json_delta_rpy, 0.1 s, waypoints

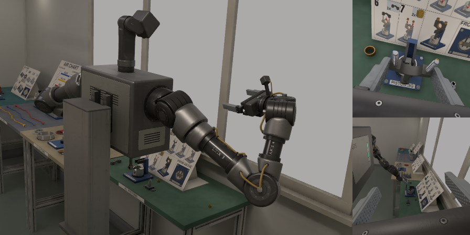R 322 -315 619, 10 99 -7, 94 -7 33, 110. L 388 441 171, 77 -1 -64, -2 -100 0, 69. Base. Camera -778 -1217 920, 64 72 -26, 75 -65 6

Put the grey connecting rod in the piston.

{"right": {"position": {"x": 0.7, "y": 0.0, "z": -0.2}}, "left": {"position": {"x": 41.0, "y": -0.5, "z": -4.0}, "rotation": {"roll": -0.2, "pitch": -0.2, "yaw": 0.1}, "grip": 0.54}, "base": {"forward": 0.0, "left": 0.0, "turn_left": 0.1}}
